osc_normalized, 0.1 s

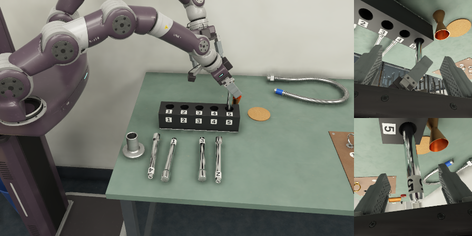R 665 122 176, 57 20 -80, -32 95 1, 78. L 574 217 223, 28 -42 -86, 89 45 7, 94. Base. Camera 577 -874 812, -9 78 -62, 99 10 -2

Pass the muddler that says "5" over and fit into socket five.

[-0.078, -0.027, 0.123, 0.000, 0.000, 0.000, -0.92, 0.000, 0.000, 0.000, 0.000, 0.000, 0.000, -1.00, 0.000, 0.000, 0.000]
